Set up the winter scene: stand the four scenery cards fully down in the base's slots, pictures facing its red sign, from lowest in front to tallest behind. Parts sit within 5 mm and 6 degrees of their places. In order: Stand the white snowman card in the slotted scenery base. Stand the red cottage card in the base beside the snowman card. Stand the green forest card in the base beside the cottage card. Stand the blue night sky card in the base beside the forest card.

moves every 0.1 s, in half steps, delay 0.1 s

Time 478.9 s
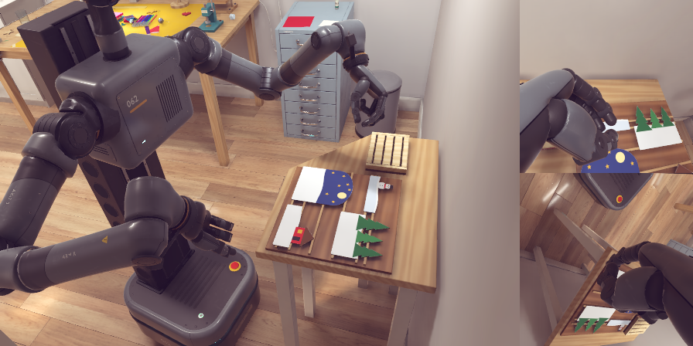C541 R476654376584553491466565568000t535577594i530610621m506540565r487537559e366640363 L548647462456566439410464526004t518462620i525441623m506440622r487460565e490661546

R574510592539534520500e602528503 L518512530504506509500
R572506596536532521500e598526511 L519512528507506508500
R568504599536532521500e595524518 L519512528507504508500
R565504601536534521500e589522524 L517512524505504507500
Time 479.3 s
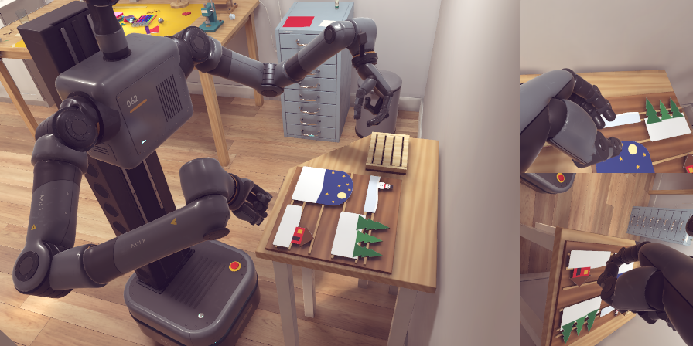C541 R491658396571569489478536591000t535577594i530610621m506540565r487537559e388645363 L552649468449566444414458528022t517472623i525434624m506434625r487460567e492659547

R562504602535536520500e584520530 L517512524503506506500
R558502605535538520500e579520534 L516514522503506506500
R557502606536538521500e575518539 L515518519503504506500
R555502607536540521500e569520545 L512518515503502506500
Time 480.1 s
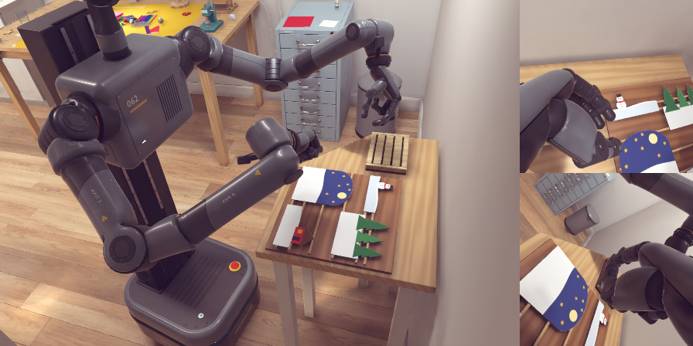C541 R516662441539592502532485593000t535577594i530610621m506540565r487537559e421653379 L558656477440563451420448530022t517472623i525434624m506434625r487460567e495655547

R546518555529532513500 L507520504502502501500
R543524522520522508500 L505522503
R542530493513514505500 L506520501502500501500
R540534471 L505518498
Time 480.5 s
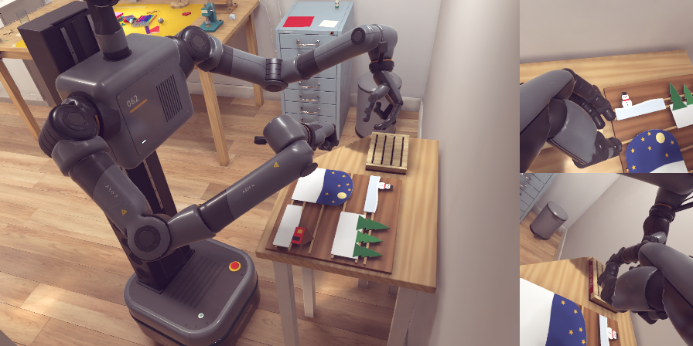C541 R525667454529595514556472578000t535577594i530610621m506540565r487537559e428656388 L560661478439563452421447531022t517472623i525434624m506434625r487460567e495655546

R537538459 L504516497
R537538454 L503516499
R537538454501500498500 L503514499
R536536456 L503510499
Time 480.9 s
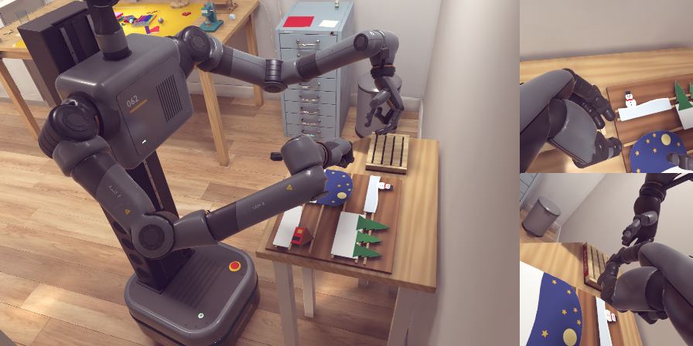C541 R534675446528595516558470576000t535577594i530610621m506540565r487537559e429658390 L561665478439563452421447531022t517472623i525434624m506434625r487460567e495656546

R535536455 L503510499
R529532461 L501508498
R524528467 L501506498
R517518480
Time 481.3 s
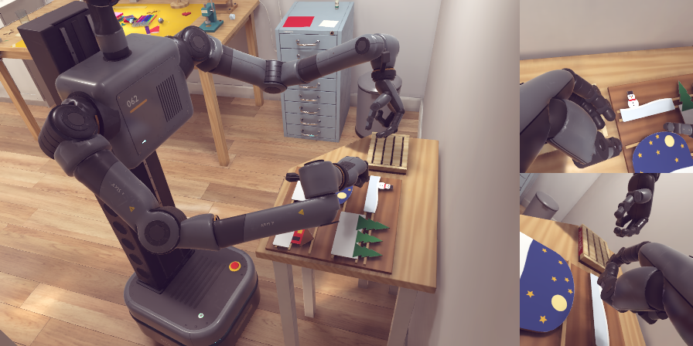C541 R541683436529594516558469576000t535577594i530610621m506540565r487537559e431657393 L562667478439563452421446531022t517472623i525434624m506434625r487460567e495656546

R511510488 L500502500
hold
L500500500
R500500500
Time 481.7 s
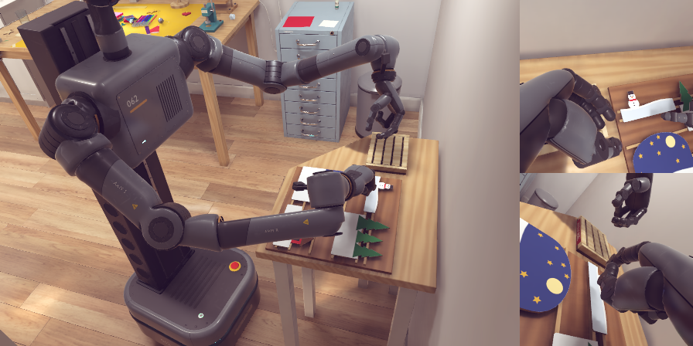C541 R544685433529594516558469576000t535577594i530610621m506540565r487537559e433656394 L562668478439563452421447531022t517472623i525434624m506434625r487460567e495656546

hold
R499504497
R498518490500502500500 L502506492
R500536482498506499500 L505516482
R502546479498506499500 L511530465498502499500
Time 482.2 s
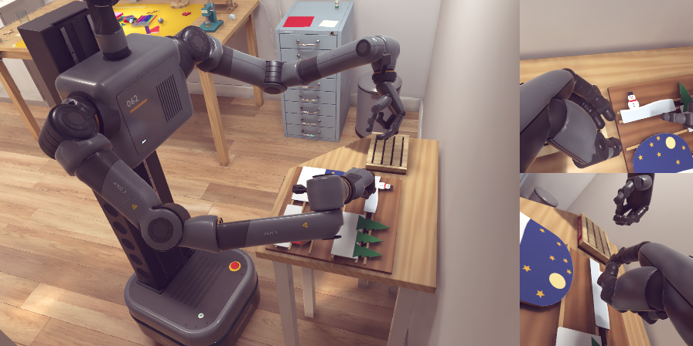C541 R544688432529594515559470575000t535577594i530610621m506540565r487537559e433657394 L563668477439563452421447531022t517472623i525434624m506434625r487460567e495656545

R500548482500504500500 L517538455498504499500
R499538488 L514538455
R499522497 L512530464
R497512501 L507518479498500499500
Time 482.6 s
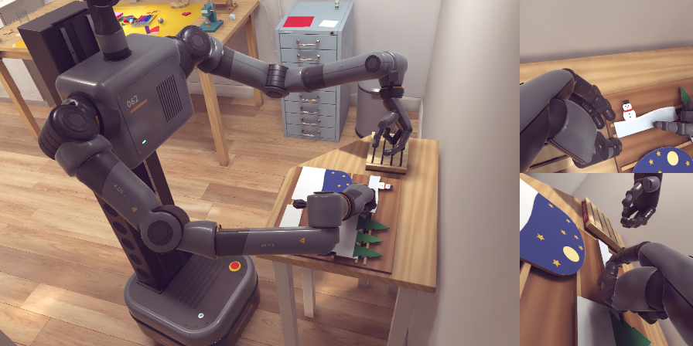C541 R544697428530594514561470573000t535577594i530610621m506540565r487537559e431659396 L566676468438563453422447533022t517472623i525434624m506434625r487460567e497656539

R496510503 L503508490
R495510502 L501502498500500500500
R492510503i500499500
R492510503497500501500
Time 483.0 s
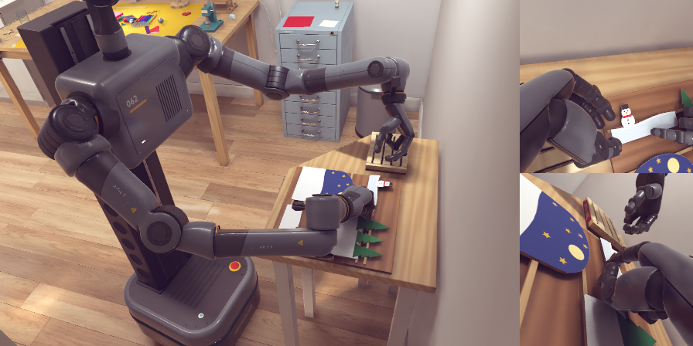C541 R543699429530594515561469573000t535577594i530613620m506540565r487537559e430660396 L566678466438562453422447533022t517472623i525434624m506434625r487460567e497656536

R495508502i500497501
R497506501i500495502
hold
Ri499494502
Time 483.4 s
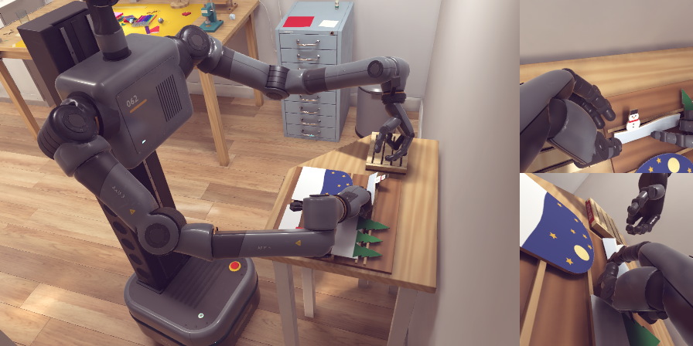C541 R542699429530594514560469574000t535577594i530613619m506540565r487537559e429661396 L566678466438562453422447533022t517472623i525434624m506434625r487460567e497656536

hold
Ri499494502
Ri499494502 L501502498
L502508492
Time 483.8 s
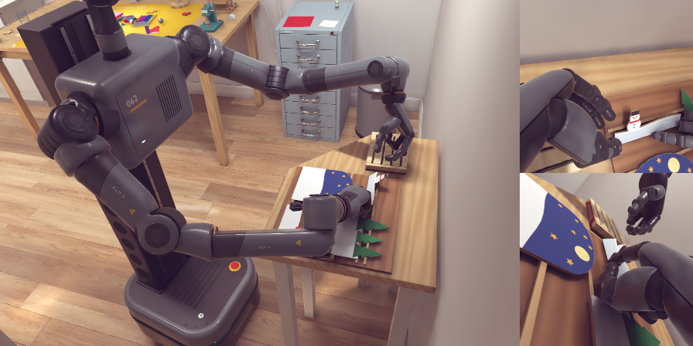C541 R542699429530594515560469574000t535577594i530611620m506540565r487537559e429662396 L566678466438562453422447533022t517472623i525434624m506434625r487460567e497656536

Ri499494503 L503514486
Ri499494503 L503522477
L501530467501500498500
L496528464
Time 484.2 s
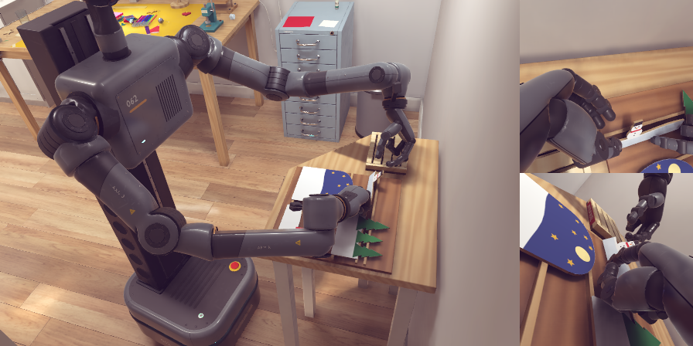C541 R542699429530594515560469574000t535577594i530610621m506540565r487537559e429662396 L567681462438563453422447533022t517472623i525434624m506434625r487460567e498656534

Ri500496501 L488520462
Ri500496501 L483516468
L483510473
Ri500498500 L487506482
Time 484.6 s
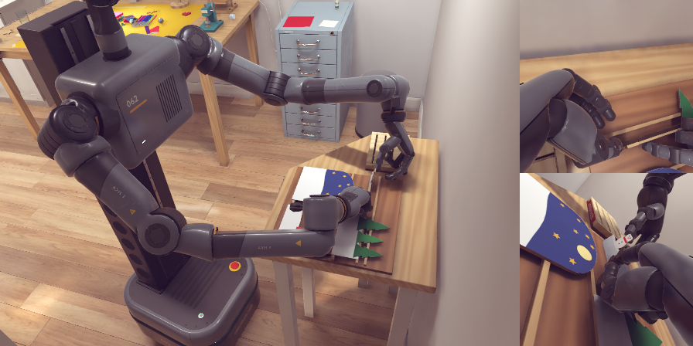C541 R542700429530594514560470574000t535577594i529606622m506540565r487537559e429661396 L564686455438563453422447533022t516473623i525434624m506434625r487460567e497658530

Ri500499500 L491506486
Ri500501500r500500501 L494504490
Ri500502499 Lt503500501
Ri500503499
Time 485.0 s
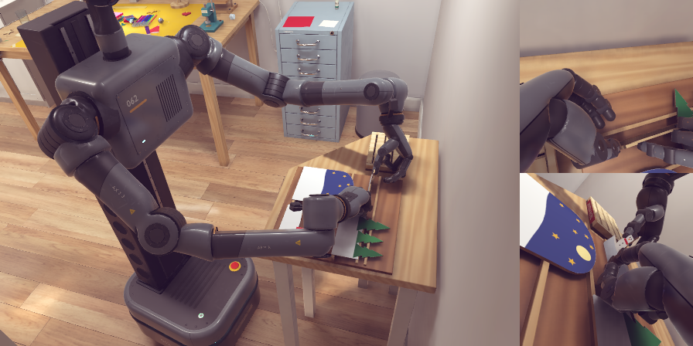C541 R542699429530594514560470574000t535577594i529605622m506540564r487537559e429661396 L563686453438563453422447533022t514473623i525434624m506434625r487460567e496659530

L497504496502500501500
R502504501i500503499 Lt504500500
Ri500504499
hold
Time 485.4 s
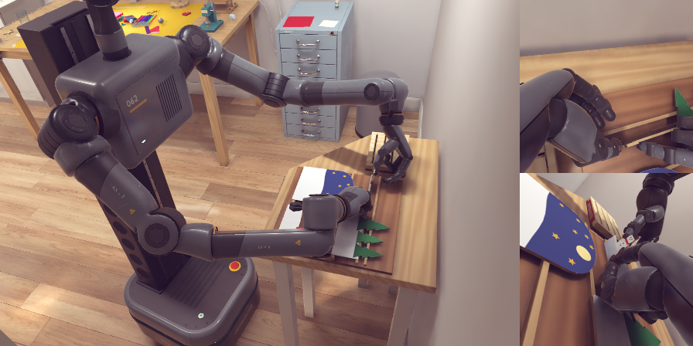C541 R542699429530594514560470574000t535577594i529607621m506540564r487537559e429661396 L563686453438563454422447533022t516472624i525434624m506434625r487460567e496659530

Ri500504498 L499500497
L504500502t503500500
Rr500501500 L509498509
L518492523
L523484534
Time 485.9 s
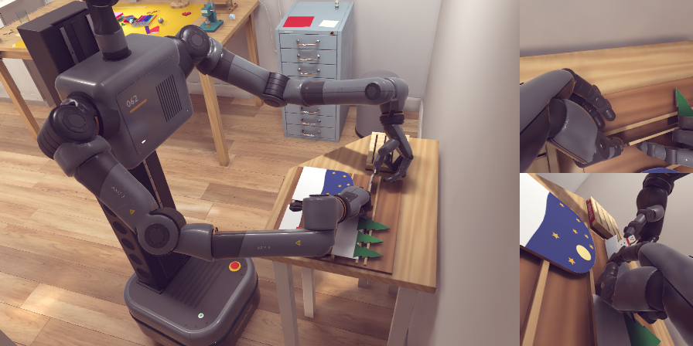C541 R542699429530594514560470574000t535577594i530611620m506540565r487538560e429661396 L563686454438563454422447533022t519473624i525434624m506434625r487460567e496659530

L521474542t498500500
Ri500500501 L515468544
Rr500499500 L508472536
R501504503 L502480522
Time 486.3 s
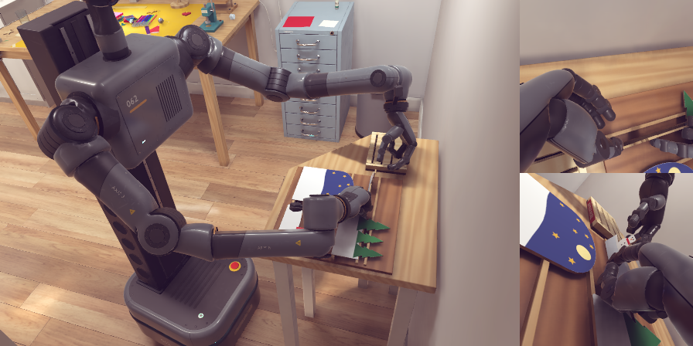C541 R542699429530594514560470574000t535577594i530611620m506540565r487538559e429661396 L568681462438563454422447533022t518473624i525434624m506434625r487460567e498656533

L502488510
R502504501
Ri500501499
L499502497
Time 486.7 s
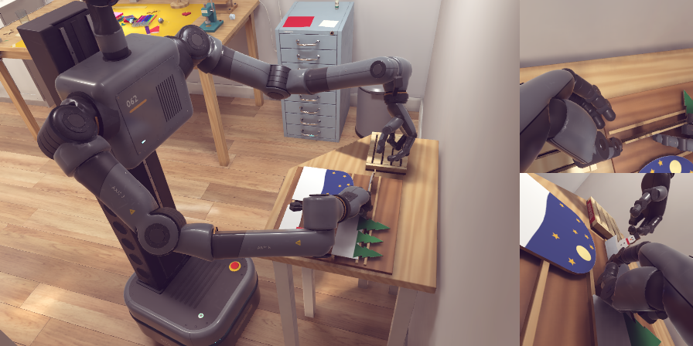C541 R542699429530594514560470574000t535577594i530610621m506540565r487538559e429661396 L568678465438563454422447533022t517473624i525434624m506434625r487460567e498655535

R500502500
R500500500
R502496501
R502490501
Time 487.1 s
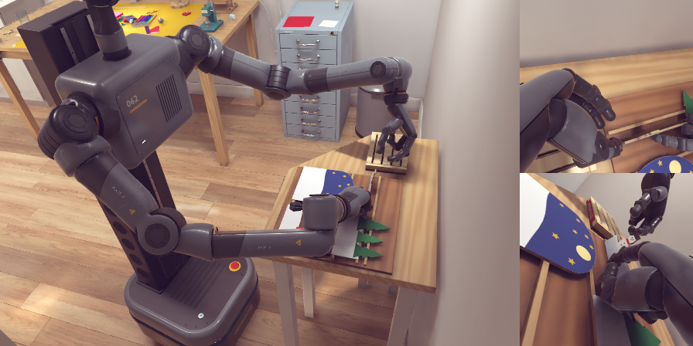C541 R542699429530594514560470574000t535577594i530611620m506540565r487537559e429661395 L568678465438563454422447533022t517473624i525434624m506434625r487460567e498655535

R503484499i500500501
R503480499
R503474499i500499500
R503460499i500499500e505492496
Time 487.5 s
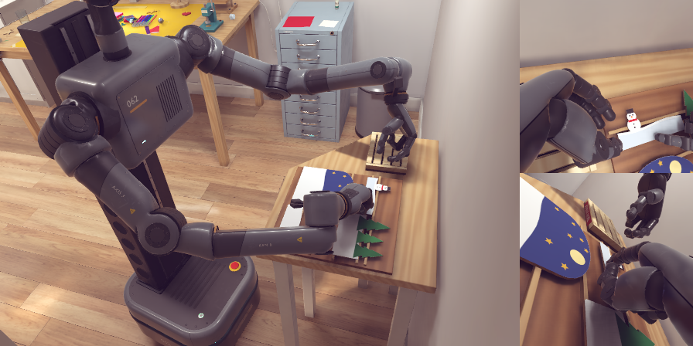C541 R543696429530594514561470574000t535577594i530611621m506540565r487537559e430660395 L568678465438563454422447533022t517473624i525434624m506434625r487460567e498655535

R501452498
R500454500
R500466500
R500482500
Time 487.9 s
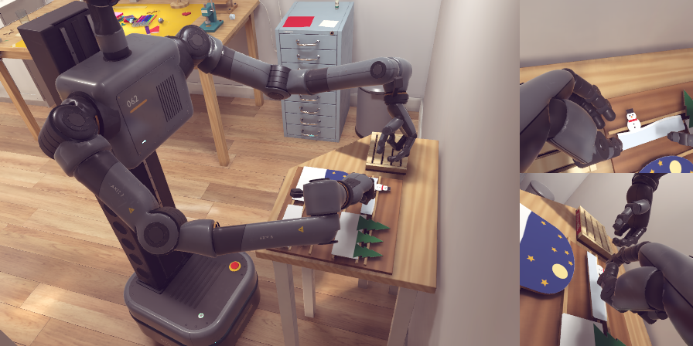C541 R543687429530594514561470574000t535577594i530610621m506540565r487537559e431658393 L568678465438563454422447533022t517473624i525434624m506434625r487460567e498655535

hold
R500500500
hold
R496508503
R489530508
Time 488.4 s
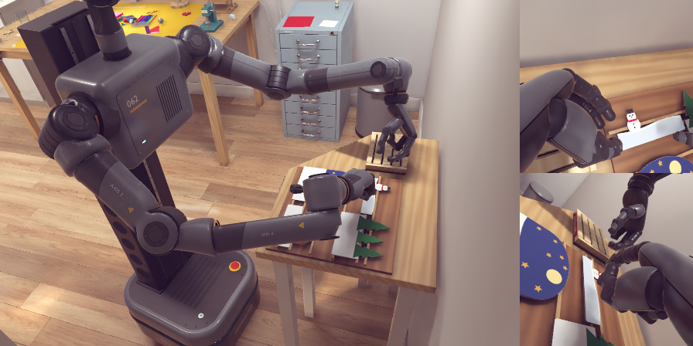C541 R543685429530594514561470574000t535577594i530610621m506540565r487537559e431657392 L568678465438563454422447533022t517473624i525434624m506434625r487460567e498655535

R483550511
R484552510
R491544504
R502530501
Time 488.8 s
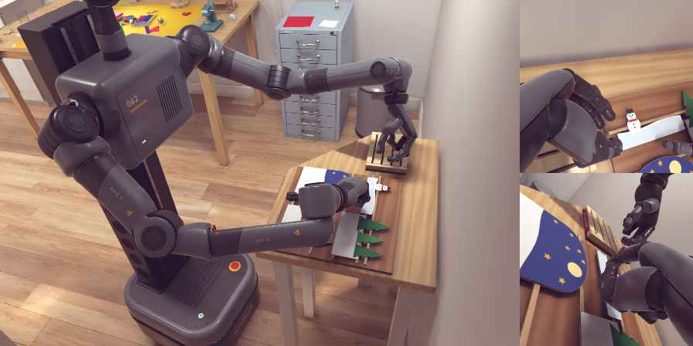C541 R540694430530594514561470574000t535577594i530610621m506540565r487537559e428661393 L568678465438563454422447533022t517473624i525434624m506434625r487460567e498655535

R507518499
R509508496
R508498497
R503486499
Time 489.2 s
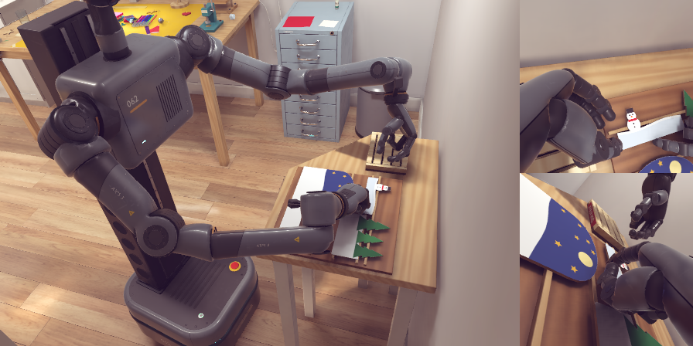C541 R541699430530594514561470574000t535577594i530610621m506540565r487537559e428662395 L568678465438563454422447533022t517473624i525434624m506434625r487460567e498655535

R496470498
R499446488
R505434482
R507452486
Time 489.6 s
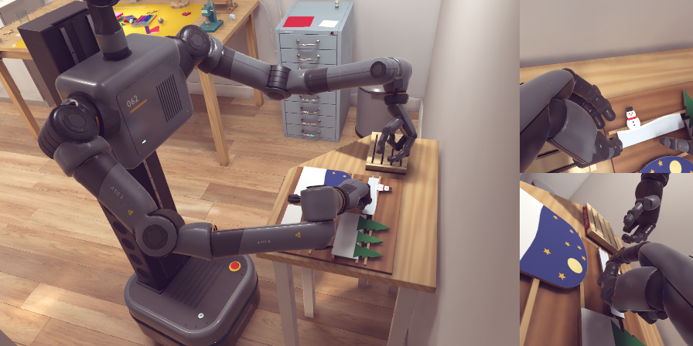C541 R541692429530594514561470574000t535577594i530610621m506540565r487537559e429660393 L568678465438563454422447533022t517473624i525434624m506434625r487460567e498655535

R504478493
R501492498
hold
hold
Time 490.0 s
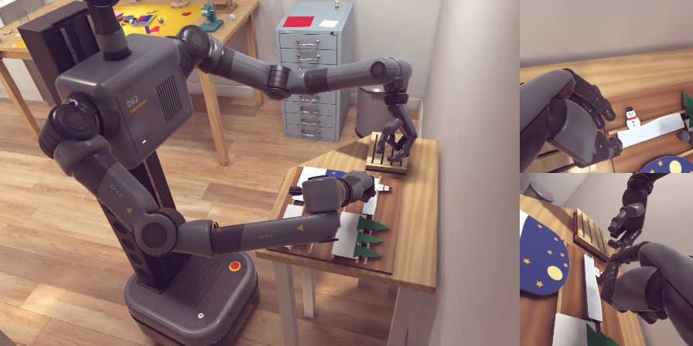C541 R542685427530594514561470574000t535577594i530610621m506540565r487537559e430657391 L568678465438563454422447533022t517473624i525434624m506434625r487460567e498655535

R501522498
R501544498502500501500
R501552498
R501548498
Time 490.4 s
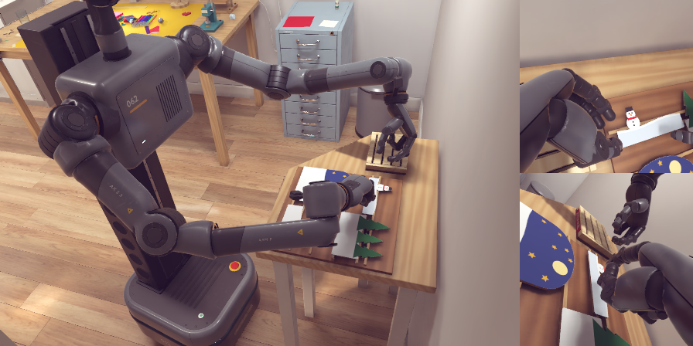C541 R542690427529594514561470573000t535577594i530610621m506540565r487537559e430658393 L568678465438563454422447533022t517473624i525434624m506434625r487460567e498655535

R500536500
R498522499
R497512501
R497510501
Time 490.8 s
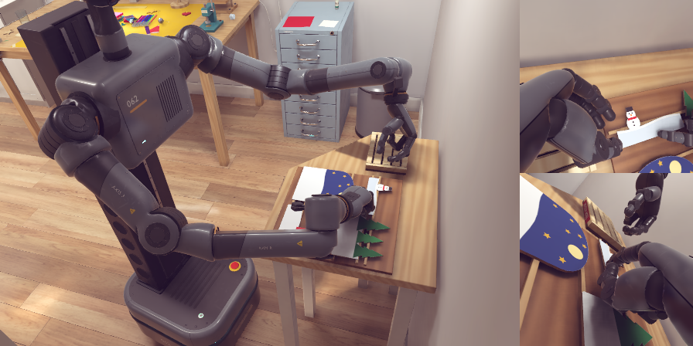C541 R543698427529594514561470573000t535577594i530610621m506540565r487537559e430660395 L568678465438563454422447533022t517473624i525434624m506434625r487460567e498655535

R497508501i500499500
R497508501
R497508501
hold
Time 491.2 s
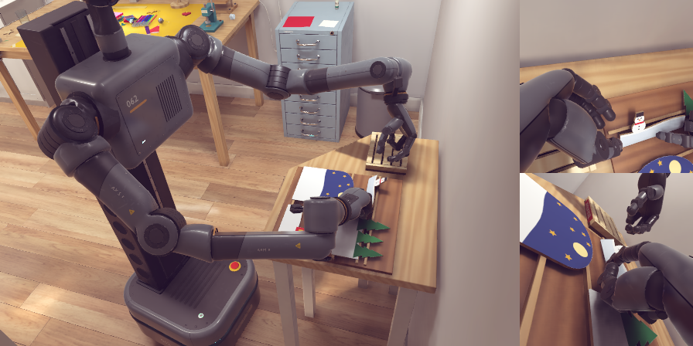C541 R542699427530594515561469573000t535577594i530612620m506540565r487537559e429661395 L568678465438563454422447533022t517473624i525434624m506434625r487460567e498655535

Ri500497501
hold
Ri500496502
hold
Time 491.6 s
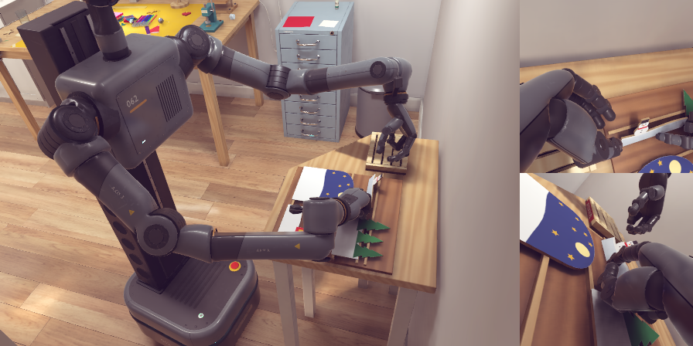C541 R542699427530594515560469574000t535577594i530612620m506540565r487537559e429661395 L568678465438563454422447533022t517473624i525434624m506434625r487460567e498655535

hold
Ri500496501
hold
hold
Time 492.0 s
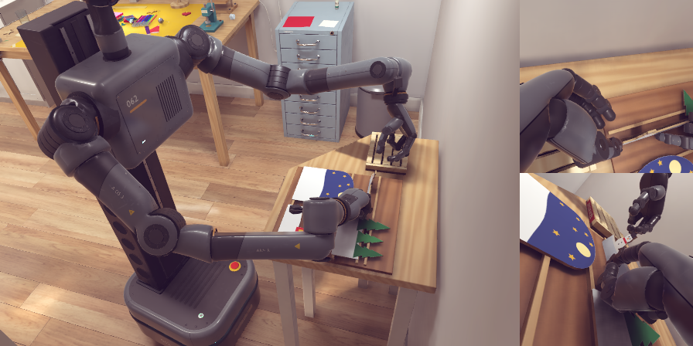C541 R541700427530594515560469574000t535577594i530610621m506540565r487537559e429661395 L568678465438563454422447533022t517473624i525434624m506434625r487460567e498655535

R501500498499502502500 L497502496498500495500
L494504495495500488500
L487506491492500480500
L480508487490500472500
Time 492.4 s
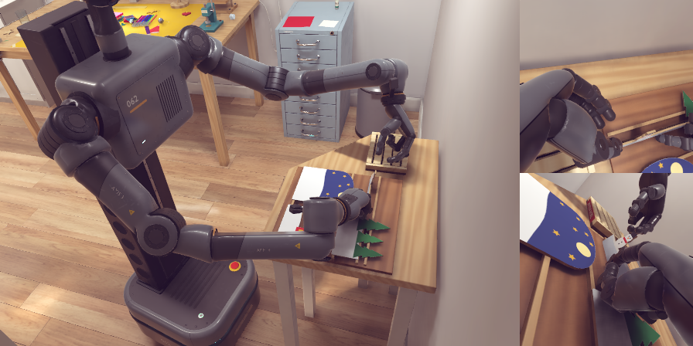C541 R541700427529595515560470574000t535577594i529609621m506540565r487537559e429661395 L567679464442566452419453534022t517473624i525434624m506434625r487460567e497657536

L476508485488500467500
Ri500499501 L474508484488500467500
L475510478489500474500
Ri500500501 L476514472491500482500
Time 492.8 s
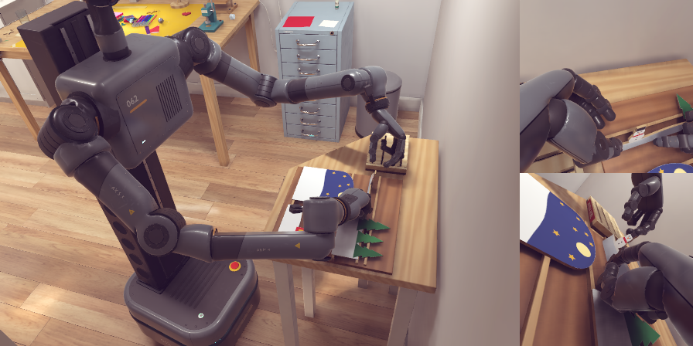C541 R541700427529595515561470574000t535577594i529609621m506540565r487537559e429661395 L562681461459574446410476537022t517473624i525434624m506434625r487460567e488666542

Ri500501500 L479516467496500491500
R503502499 L483516464499500497500
Ri500498500 L488512471
Ri500499500 L491508482
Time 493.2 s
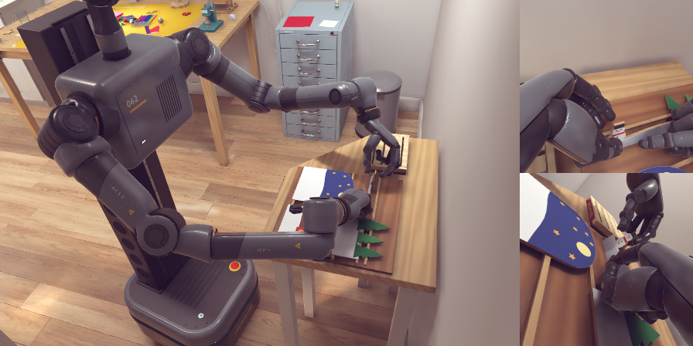C541 R541700427529595514561470574000t535577594i529609622m506540565r487537559e429661395 L558684453463575445409483538022t517473624i525434624m506434625r487460567e483671542

Ri500500499 L497504492
Ri500501499
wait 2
L498502499t500495500i500504500m500505500
L497504501499502497500
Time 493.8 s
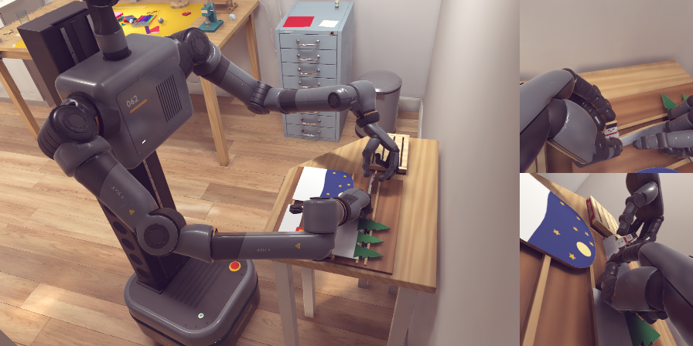C541 R541700427529595514561470574000t535577594i529609620m506540565r487537559e429661395 L557685452463575444409483538022t517473624i525434624m506434625r487460567e482671540

Lt500495500m500506500
L500502500t500496500i500504500m500506500
Lt500496500i500504500m500506500
Lt500496500i500504500m500506500
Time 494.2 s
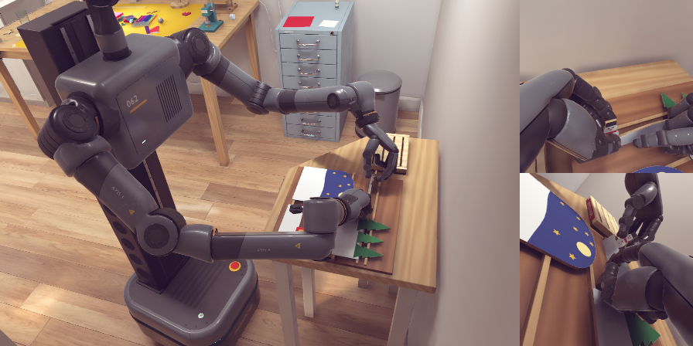C541 R541700427529595514561470574000t535577594i529609620m506540565r487537559e429661395 L557685452464575444409484539011t517467624i525438624m506441625r487460567e482671541

Lt500496500i500504500m500506500
Lt499496500i500504500
Lt499495500i500504500m500501499
R501498498 Lt499500500i500504500
